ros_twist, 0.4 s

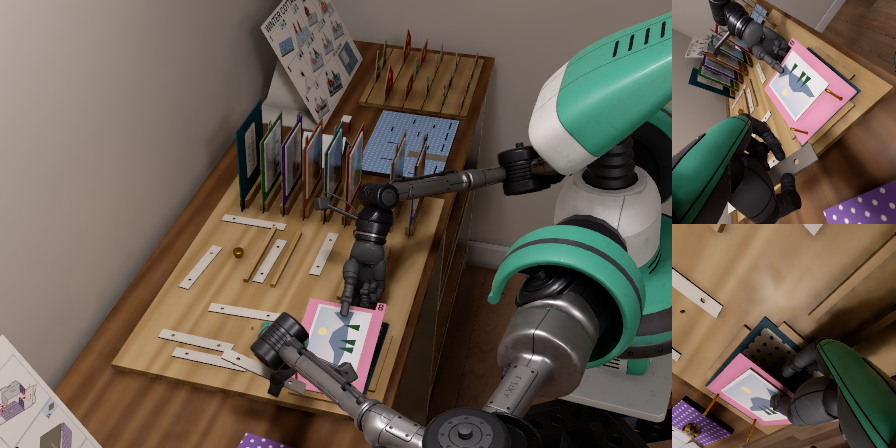R 435 68 864, -20 95 -25, 10 -23 -97, 3, tips 16 38 125, 24 56 125, 7 55 126, -10 43 56, -22 42 51. L 440 300 910, 29 6 -96, -18 98 1, 9, tips 19 -30 107, 18 -62 109, 6 -45 63, -10 -43 55, -22 -42 51. Base. Camera -58 1115 1923, 35 -72 -60, -90 -44 0

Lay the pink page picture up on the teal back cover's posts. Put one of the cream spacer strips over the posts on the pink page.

right_twist: {linear: {x: 0.001, y: -0.004, z: -0.025}, angular: {x: -0.68, y: -0.05, z: -0.03}}
right_gripper: {position: 0.013}
right_thumb: {thumb_x: 0.000, thumb_y: -0.016, thumb_z: 0.000}
right_index: {index_x: 0.000, index_y: 0.014, index_z: 0.001}
right_middle: {middle_x: 0.000, middle_y: 0.018, middle_z: 0.001}
right_ring: {ring_x: 0.001, ring_y: -0.001, ring_z: 0.003}
right_little: {little_x: -0.001, little_y: -0.003, little_z: 0.003}
left_twist: {linear: {x: 0.000, y: 0.000, z: 0.000}, angular: {x: 0.00, y: 0.00, z: 0.00}}
left_gripper: {position: 0.000}
left_thumb: {thumb_x: 0.000, thumb_y: 0.000, thumb_z: 0.000}
left_index: {index_x: 0.000, index_y: 0.000, index_z: 0.000}
left_middle: {middle_x: 0.000, middle_y: 0.000, middle_z: 0.000}
left_ring: {ring_x: 0.000, ring_y: 0.000, ring_z: 0.000}
left_little: {little_x: 0.000, little_y: 0.000, little_z: 0.000}
cmd_vel: {linear: {x: 0.000, y: 0.000}, angular: {z: 0.000}}
